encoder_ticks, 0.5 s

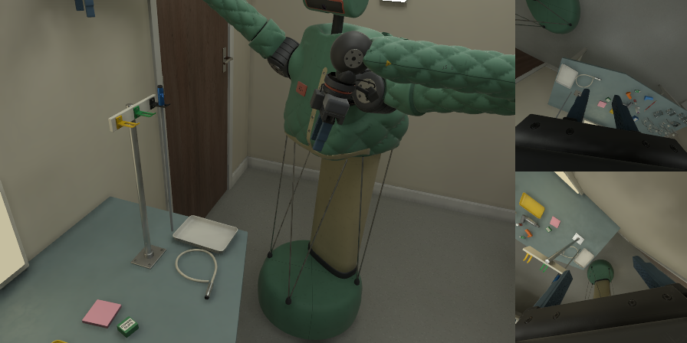R joints 136 29 -120 74 -52 98 -143, 841 -207 743, 0 0 -100, 0 -100 0, 110. L joints 14 106 6 131 115 -81 5, 512 434 531, 17 -15 -97, 59 81 -2, 42. Torso joints 688. Camera 1103 1029 920, -50 -70 -50, -83 56 4
3601,2382,685,2891,1461,3162,419,110,2205,3257,2119,3535,3360,1122,2102,42,688

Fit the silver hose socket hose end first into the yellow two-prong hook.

3602,2384,685,2892,1461,3162,418,110,2284,3159,1905,3550,3226,1195,1850,42,688
